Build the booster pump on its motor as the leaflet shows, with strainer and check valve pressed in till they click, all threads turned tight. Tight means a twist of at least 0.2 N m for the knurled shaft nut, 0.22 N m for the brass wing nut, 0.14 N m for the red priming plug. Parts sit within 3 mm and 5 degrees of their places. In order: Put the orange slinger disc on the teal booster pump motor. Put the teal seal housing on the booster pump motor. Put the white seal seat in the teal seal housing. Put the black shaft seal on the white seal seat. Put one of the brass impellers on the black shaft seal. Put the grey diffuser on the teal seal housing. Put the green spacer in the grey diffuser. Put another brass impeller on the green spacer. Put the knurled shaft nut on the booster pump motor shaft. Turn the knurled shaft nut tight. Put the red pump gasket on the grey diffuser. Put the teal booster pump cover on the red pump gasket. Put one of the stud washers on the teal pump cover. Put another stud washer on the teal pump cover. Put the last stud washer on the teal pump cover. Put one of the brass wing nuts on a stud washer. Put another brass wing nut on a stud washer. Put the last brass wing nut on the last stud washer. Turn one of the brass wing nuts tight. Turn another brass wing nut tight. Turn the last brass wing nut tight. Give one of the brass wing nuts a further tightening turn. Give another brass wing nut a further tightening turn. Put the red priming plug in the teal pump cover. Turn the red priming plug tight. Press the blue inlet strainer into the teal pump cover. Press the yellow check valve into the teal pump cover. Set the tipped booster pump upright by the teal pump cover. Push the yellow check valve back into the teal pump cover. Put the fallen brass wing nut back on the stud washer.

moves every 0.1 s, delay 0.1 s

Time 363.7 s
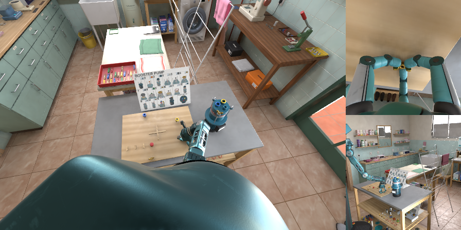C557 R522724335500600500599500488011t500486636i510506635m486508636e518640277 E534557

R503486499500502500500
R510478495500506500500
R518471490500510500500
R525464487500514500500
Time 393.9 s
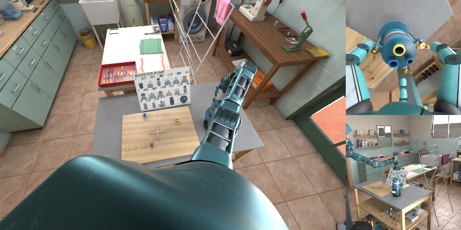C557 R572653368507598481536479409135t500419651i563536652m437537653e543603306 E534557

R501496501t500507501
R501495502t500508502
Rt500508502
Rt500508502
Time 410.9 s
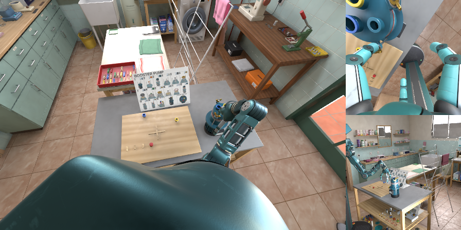C557 R565655333500600501520501402128t500429653i563536652m437537653e532636274 E534557

hold
hold
R503500499
R502500500t500501500
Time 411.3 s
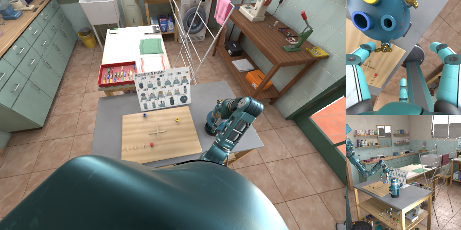C557 R563656335500600500521500402131t500425652i563536652m437537653e534636275 E534557

R503500506
R506500512
R511500512
R515500507
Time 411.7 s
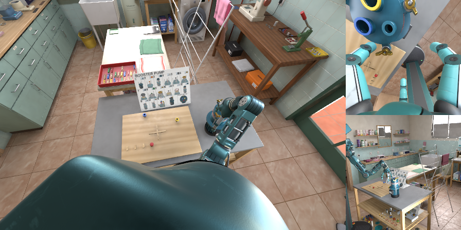C557 R565656338500600500521500402130t500426652i563536652m437537653e535635278 E534557

R517500500
R517500494t500499500
R513500490t500498500
R507501486
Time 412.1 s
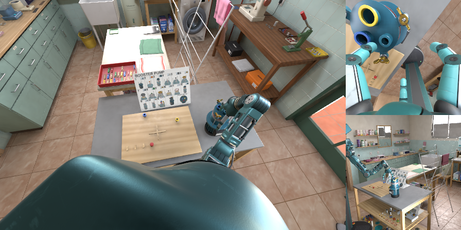C557 R571656338500600500521500402130t500427652i563536652m437537653e538632279 E534557

R500501484
R495500483t500503500
R490499486
R485500492
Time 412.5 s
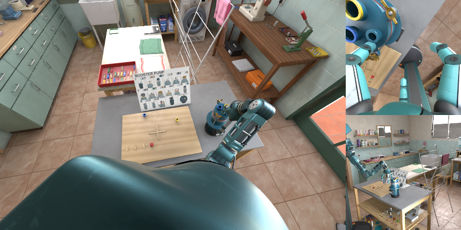C557 R572656332500600500521500402130t500426652i563536652m437537653e538634274 E534557

R483501500
R484501506t500499500
R485501512
R486501516t500495500
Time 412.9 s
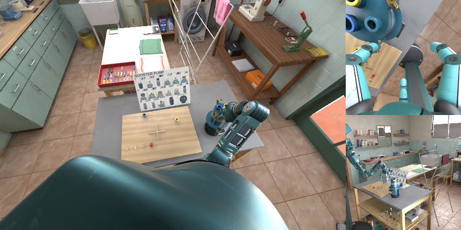C557 R566656331501600501520500402127t500431653i563536652m437537653e534637273 E534557

R492501518t500495500
R502501517
R512500512t500501500
R518500507t500501500
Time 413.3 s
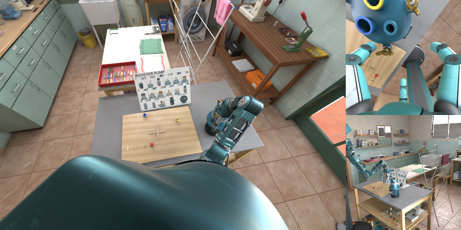C557 R565656337500600500521500402131t500425653i563536652m437537653e535635277 E534557

R519500500
R517499495
R512500491
R507501486
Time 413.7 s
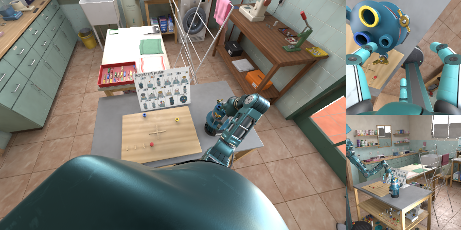C557 R571656339500600500521500402129t500427653i563536652m437537653e538632279 E534557

R501501484
R496499483
R491500486t500503501
R486500491t500502500
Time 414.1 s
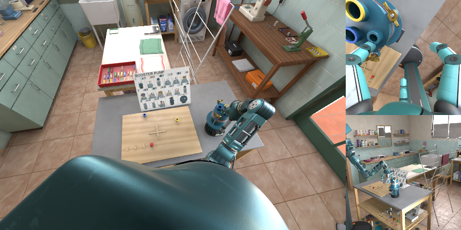C557 R572656332500600500522500402131t500425652i563536652m437537653e538634274 E534557

R483501499t500501500
R483500506
R485501511
R487502515t500495499
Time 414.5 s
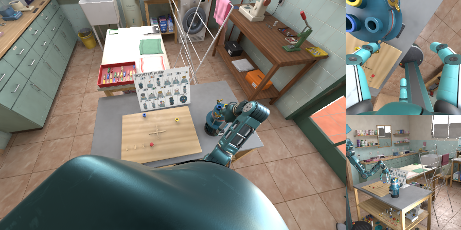C557 R567656331501600500520500402127t500431653i563536652m437537653e534637273 E534557

R492502518t500492499
R500501518
R510499513t500499500
R516500507t500501500
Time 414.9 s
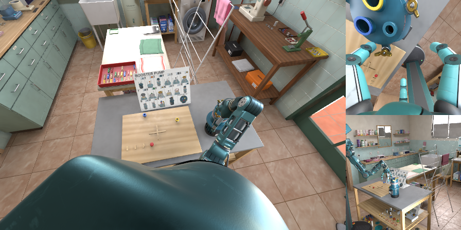C557 R565656337500600500521500402131t500425652i563536652m437537653e535635277 E534557

R512500502
hold
R503497501
R502495501t500502501
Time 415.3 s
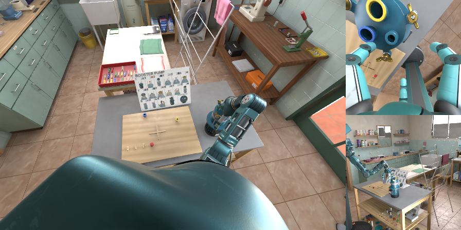C557 R568656339499600500523500403131t500425652i563536652m437537653e537633279 E534557

R501496500
R500499500
hold
hold
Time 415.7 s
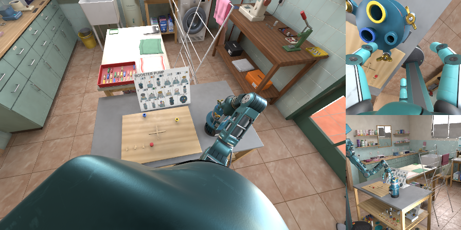C557 R567655339500600500522500402129t500428653i563536652m437537653e536633279 E534557

Rt500498499
R500496500
R500489500
R500485500
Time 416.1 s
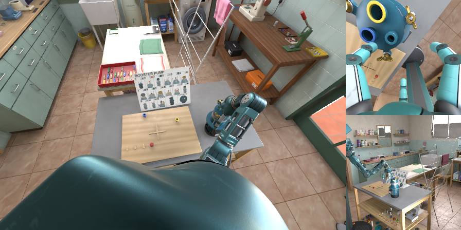C557 R567655339500600500521500402129t500427653i563536652m437537653e536633279 E534557

R500485500
R500489500
hold
hold
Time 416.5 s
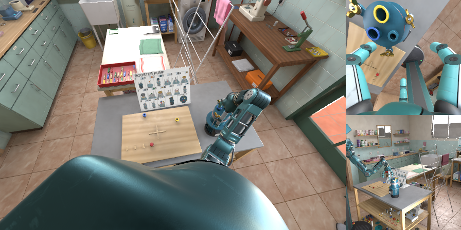C557 R567649339500600500521500402130t500426652i563536652m437537653e538631281 E534557

hold
Rt500519501i485491501m514492501
Rt500531503i479488502m521488502
Rt500531502i479488502m521488502
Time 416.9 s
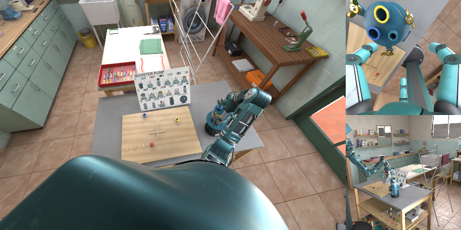C557 R567649339500600500521500402114t500436653i557533653m443533653e538631281 E534557

Rt500527500i483490501m518490501
Rt500526497i485491500m516491500
Rt500521497i485491499m516491499
Rt500512498i485492499m515491498
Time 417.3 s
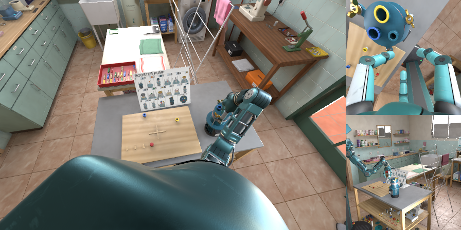C557 R567649339500600500521500402056t500472653i535520654m465520655e538631281 E534557

Ri486492499m515492498
Ri489493498m511494498
Ri493496499m507496499
Ri496498499
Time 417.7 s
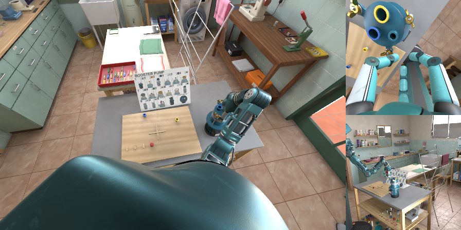C557 R567649339500600500521500402027t500480652i520511653m481511653e538631281 E534557

hold
hold
R498499504500496500500
R497498509500492500500
R495497515500487500500
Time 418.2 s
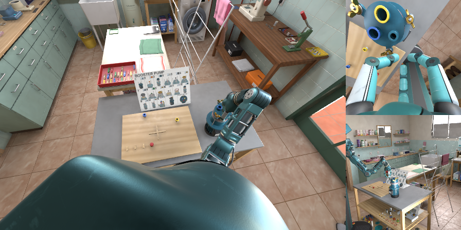C557 R567648340500600500523500403024t500480652i517510652m483510652e538631282 E534557

R494497518500484500500
R494498519500482500500
R495499518501481500500
R495500514501481500500
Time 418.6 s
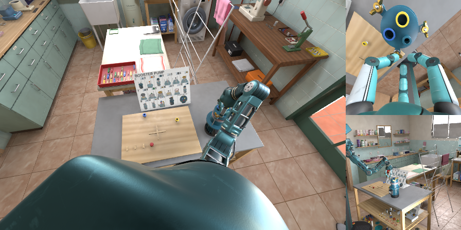C557 R565647347500600500544500410024t500480652i517510652m483510652e540626287 E534557

R496501510500481500500
R499503508500482500500
R503506506500482500500
R507507505500482501500
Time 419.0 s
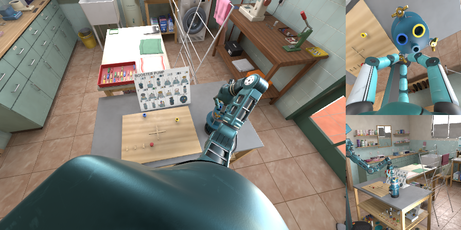C557 R563648352500600500567500426024t500480652i517510652m483510652e541622291 E534557

R508507505500483501500
R506506504500487500500
R504504503500491500500
R502502501500495500500
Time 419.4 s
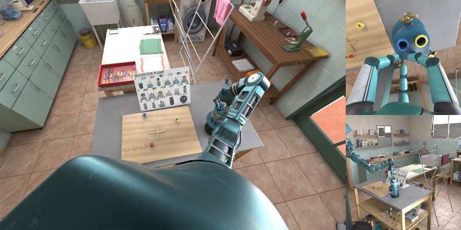C557 R566651354499600500582500442024t500480652i517510652m483510652e544617294 E534557

hold
hold
R503497505
R506495510
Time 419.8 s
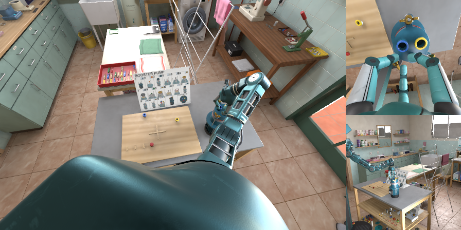C557 R566652354500600500585500448024t500480652i517510652m483510652e545616295 E534557

R510495518
R512497523
R511497521
R509497515
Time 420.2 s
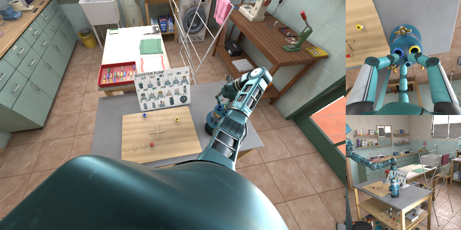C557 R570650361499600499585500447024t500480652i517510652m483510652e548607300 E534557

R505498508
hold
hold
hold
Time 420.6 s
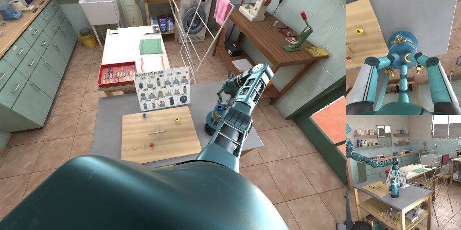C557 R572649365499600499585500447024t500480652i517510652m483510652e550601303 E534557

Rt500497500i503502500m497502500
Rt500491500i508505500m492505500
Rt500486500i512507500m487507500
Rt500484500i515509500m485509500
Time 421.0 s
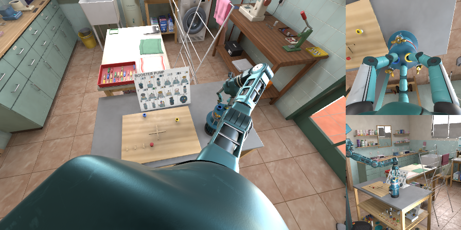C557 R572649365500600500585500447034t500474652i522512652m479512652e550601303 E534557

Rt500482500i516509500m484509500
Rt500482500i517510500m483510500
Rt500481500i517510500m483510500
Rt500482500i517510500m483510500
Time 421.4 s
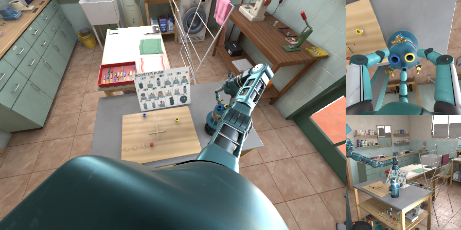C557 R572649365500600500585500447077t500453652i540523653m460523653e550601303 E534557

Rt500485500i517510500m484509500
Rt500483500i516509500m484509500
Rt500481500i514508500m486508500
Rt500483500i511506500m489507500
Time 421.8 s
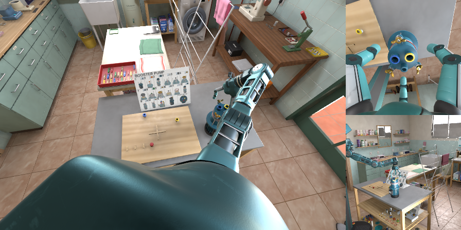C557 R572649365500600500585500447121t500431653i560535653m440535653e550601303 E534557

Rt500488500i509505500m491505500
Ri507504499m493504499
Rt500500501
Rt500499500i502501500
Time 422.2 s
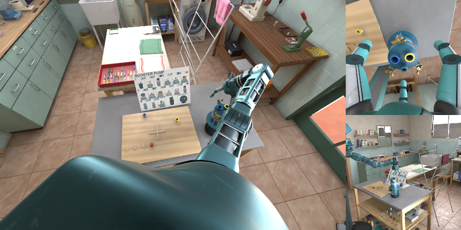C557 R572649365500600500585500447148t500416653i572541652m428541652e550601303 E534557

hold
R500499499t500504499i497498500m503498500
R498498495500504500500t500509500i491495500m505497500
R496497490500508500500t500510500i491495500
R493496483500512500500t500503500i496498500m505497500
R491495477500515500500t500501500i498499500m504498500
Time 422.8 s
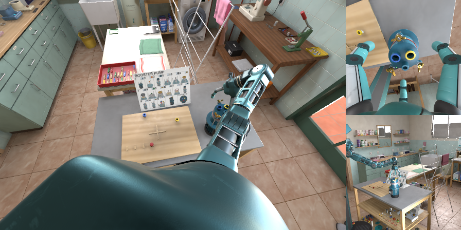C557 R572648363500600500582500443136t500424653i565538653m432539652e549605301 E534557

R490495474500517500500
R490496474500517500500t500502500
R491498475499517500500t500505502i491495502m510494502
R491500475499517500500t500501500i500500499m501500500
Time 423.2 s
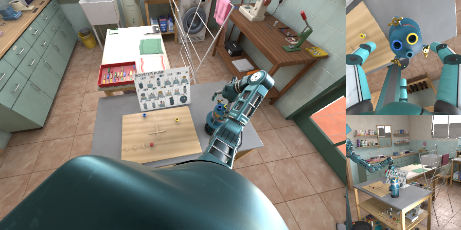C557 R568646353500600501566501425131t500425653i564537653m436537652e544619292 E534557

R490501475500518500500t500504500i494496501m506496501
R490502474500518500500t500499499i504502499m495503499
R490504475499517500500m496502499
R490505475499517500500
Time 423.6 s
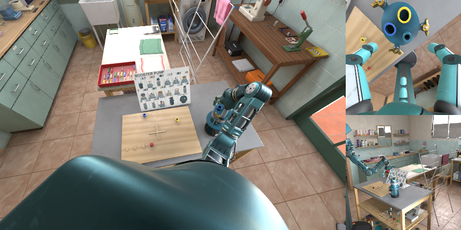C557 R564647342500600501544501410122t500429653i559534653m441534653e539629284 E534557

R490507476500517500500
R491507478500515500500
R493506482499512501500
R495505487499509501500
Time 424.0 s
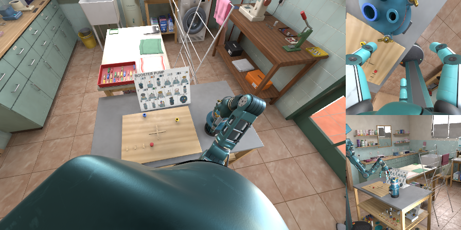C557 R560649332500600501521501402129t500427653i563536653m437537652e533636276 E534557

hold
hold
hold
R500500500
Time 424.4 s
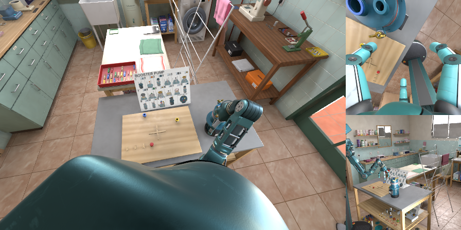C557 R558650328500600500513500401129t500427653i563536653m437537652e531638273 E534557

R500501499
R500505499
R500509500
R500511500
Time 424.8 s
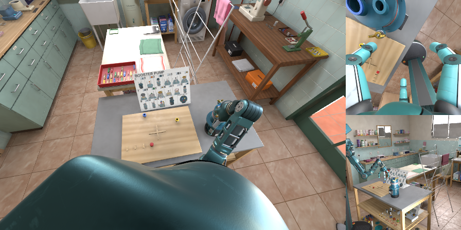C557 R558651328500600500514500401129t500427653i563536653m437537652e531638273 E534557

R500509501
R501506507
R502503513
R506501514
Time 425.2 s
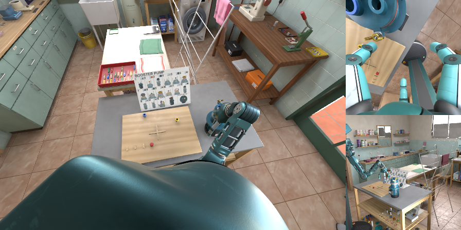C557 R559655329500600500514500401129t500427653i563536653m437537652e530639272 E534557

R510500512
R515500507t500497499
R518500502t500496499
R518500496t500496499
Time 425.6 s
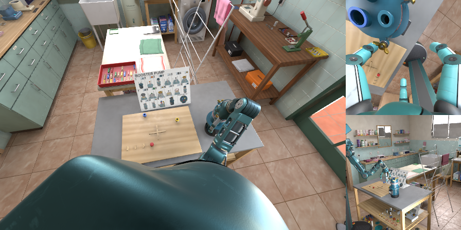C557 R562655334499600500514500401128t500429653i563536653m437537652e533637275 E534557

R515500489
R509499484
R502499482t500503500
R495500483
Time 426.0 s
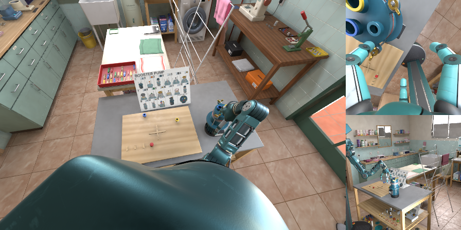C557 R567655330500600500514500401132t500422652i563536653m437537652e535637273 E534557

R490500486t500506501
R485500492
R482500497t500506502
R483500504t500505501
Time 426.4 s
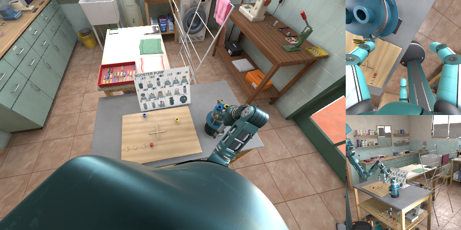C557 R564655325500600500513500401131t500425652i563536653m437537652e532639269 E534557

R485500510
R490500515
R496500518t500497500
R504501517t500495500
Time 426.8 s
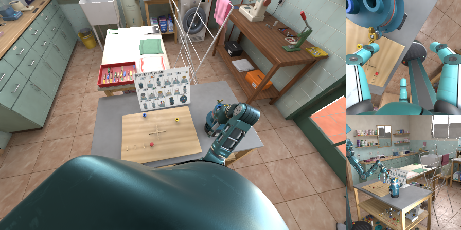C557 R559655328500600500513500401126t500432653i563536653m437537652e529640271 E534557

R510501515t500493499
R515500510t500492499
R517500504t500492499
R518500498t500494499
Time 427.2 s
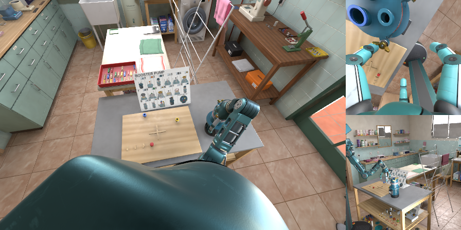C557 R561656334499600500514500401128t500430653i563536653m437537652e532637275 E534557

R516500491t500497499
R511500486
R506500483t500502500
R498500483t500504501
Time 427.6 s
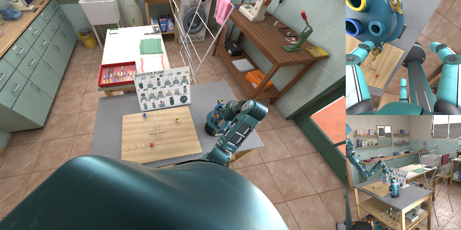C557 R567656331500600500514500401133t500421651i563536653m437537652e534637273 E534557

R492500484t500506501
R487500489t500507501
R484500494t500508502
R482500501t500507501
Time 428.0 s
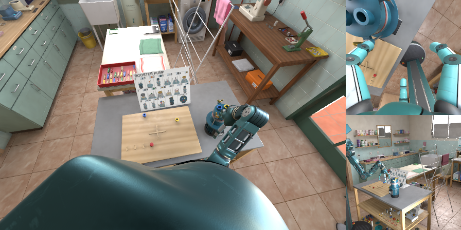C557 R565656325500600500513500401132t500423651i563536653m437537652e532639269 E534557

R482500507t500505501
R487500514
R493500516t500499500
R497500512t500496500
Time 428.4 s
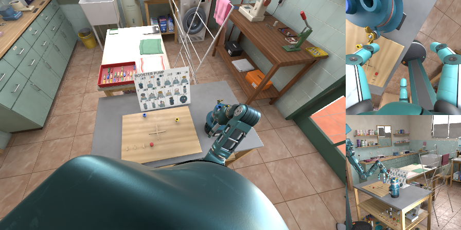C557 R559656328500600500513500401126t500433653i563536653m437537652e529640271 E534557

Rt500494500
Rt500492499
Rt500492499
Rt500492498
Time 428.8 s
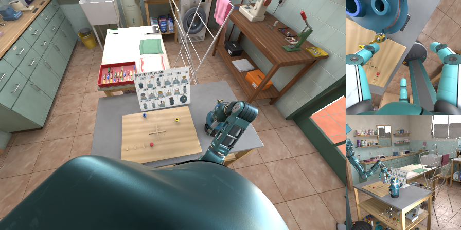C557 R558656330500600500513500401126t500431654i563536653m437537652e529639272 E534557

Rt500493498
Rt500494498
Rt500495499
R502500502
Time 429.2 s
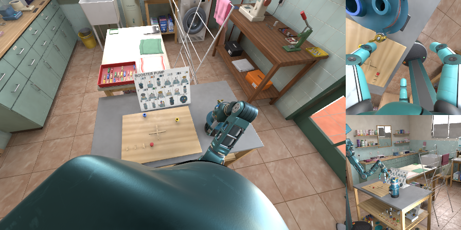C557 R558656330500600500514500401130t500426652i563536653m437537652e529639272 E534557

R505500508
R509500512
R513500511t500498499
R516501506
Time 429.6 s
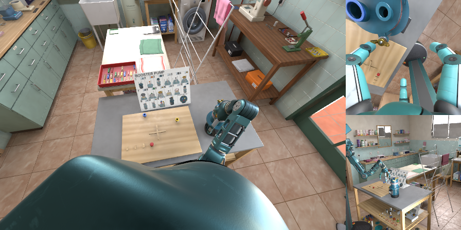C557 R560656333500600500514500401131t500425652i563536653m437537652e531638274 E534557

R517501499t500499500
R515500491t500501500
R511500486t500504501
R506500483t500505501
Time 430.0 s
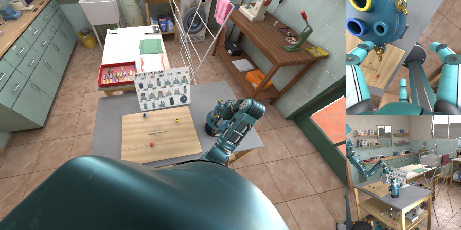C557 R566656333500600500514500401133t500421651i563536653m437537652e534636274 E534557

R499500483t500506502
R493500484t500507502
R488500488t500508502
R484500493
